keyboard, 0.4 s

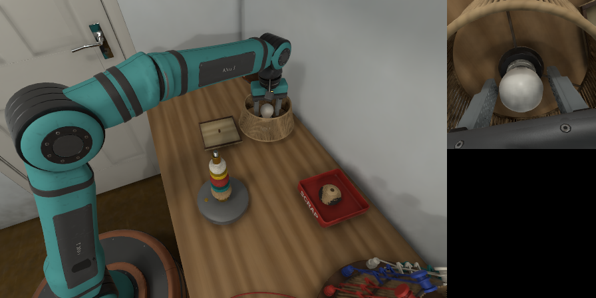R 112 560 639, 0 100 0, -100 0 -8, 62. Camera 1441, -6 76 65, 100 7 0

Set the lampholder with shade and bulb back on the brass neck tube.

> x22
